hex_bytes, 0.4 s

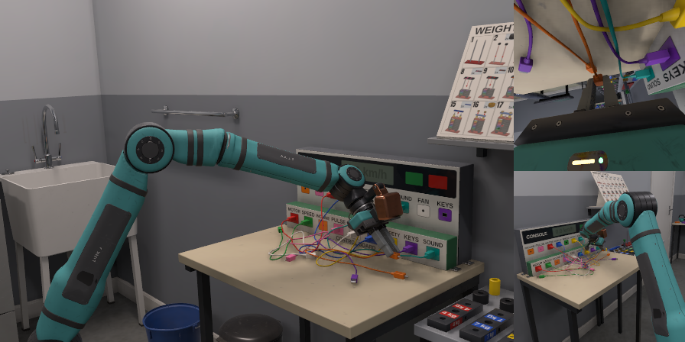R 332 471 1362, 43 72 -54, 78 0 62, 15. Camera 531, -1 18 98, 100 4 0

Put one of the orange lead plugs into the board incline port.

85A68844E59B873577FFF
